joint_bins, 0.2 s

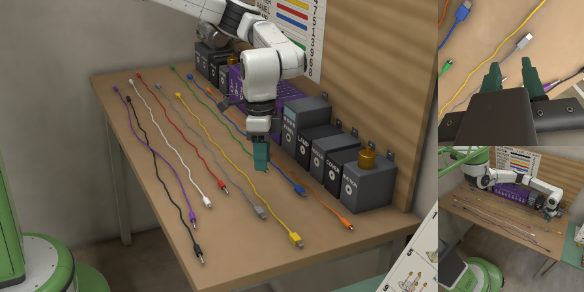R joints 12 68 90 89 -65 -86 -66, 574 -439 968, 4 -7 -100, -58 -82 4, 33. Torso joints 551. Base. Camera 121 -1336 1553, 32 82 -48, 93 -37 -2

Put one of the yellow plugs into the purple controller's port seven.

139 128 127 112 127 137 159 73 128 128 128 128
